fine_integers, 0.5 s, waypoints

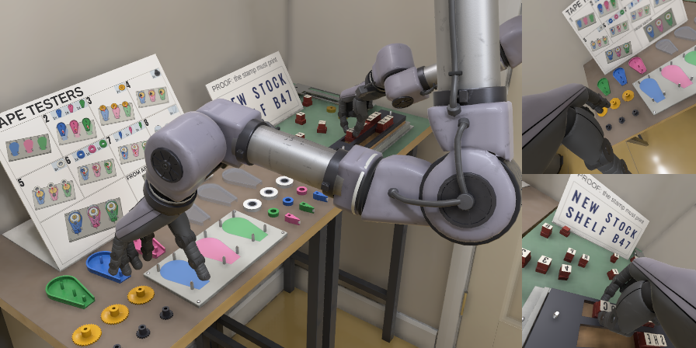R 235 -378 60, 2 0 -100, 79 -61 2, 4, tips 15 32 124, 21 58 125, 5 45 63, -12 43 55, -28 40 50. L 338 334 167, -19 1 -98, -96 21 19, 96, tips 15 12 123, 26 -105 124, 5 -106 125, -16 -106 122, -40 -102 103. Base. Camera -23 907 708, 31 -80 -51, -94 -35 -2
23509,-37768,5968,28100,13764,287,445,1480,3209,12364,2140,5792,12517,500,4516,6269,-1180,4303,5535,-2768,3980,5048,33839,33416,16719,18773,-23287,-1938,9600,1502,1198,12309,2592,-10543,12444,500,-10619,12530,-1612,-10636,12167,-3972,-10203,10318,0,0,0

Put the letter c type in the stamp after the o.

23364,-37735,5505,28074,13761,375,0,1720,4212,12068,2049,4901,12177,500,4436,6346,-1163,4264,5562,-2746,3987,5042,33805,33390,16642,18844,-23294,-1908,9600,1501,1197,12309,2592,-10542,12444,500,-10619,12530,-1612,-10636,12167,-3972,-10202,10318,3,1,-1
